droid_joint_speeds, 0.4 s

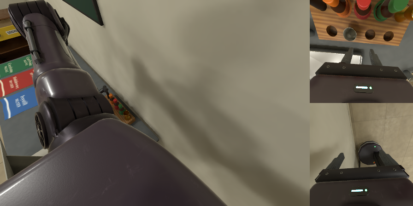R joints 41 130 -85 134 -44 -1 5, 155 -466 251, 0 0 -100, -100 0 0, 110. L joints -32 109 -58 93 1 13 100, 136 615 108, 0 0 -100, 1 -100 0, 50. Torso joints 901. Base. Head 48 54. Camera 101 55 803, 40 43 -81, 74 -67 0

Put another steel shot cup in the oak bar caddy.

[0.00, 0.00, 0.00, 0.00, 0.00, 0.00, 0.00, 0.00, 0.02, 0.13, -0.43, 0.53, 0.41, -0.40, -0.06, 0.52, 0.000, 0.000, 0.000, 0.000, 0.00, 0.00]
